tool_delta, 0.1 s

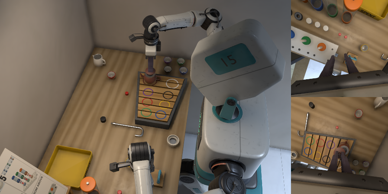R 19 994 987, 0 100 -1, 3 1 100, 12. L -22 1022 401, 0 100 0, -34 0 94, 41. Base. Camera 1159, 0 78 63, 100 1 0

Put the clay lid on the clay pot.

R503521507499500500496 L500500500 B500500500
